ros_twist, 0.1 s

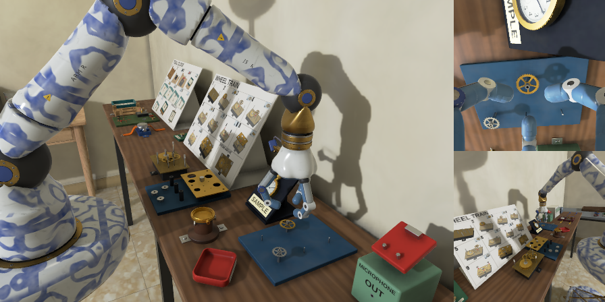R 553 -148 929, -1 0 -100, 82 -57 -1, 39, tips 0 -28 133, 24 13 133, -24 13 133. Base. Camera 189 -604 1303, 39 84 -38, 90 -43 -1

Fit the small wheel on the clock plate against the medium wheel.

twist: {linear: {x: -0.003, y: -0.002, z: -0.036}, angular: {x: 0.00, y: 0.00, z: 0.00}}
gripper: {position: 0.039}
thumb: {thumb_x: 0.000, thumb_y: 0.000, thumb_z: 0.000}
index: {index_x: 0.000, index_y: 0.000, index_z: 0.000}
middle: {middle_x: 0.000, middle_y: 0.000, middle_z: 0.000}
cmd_vel: {linear: {x: 0.000, y: 0.000}, angular: {z: 0.00}}
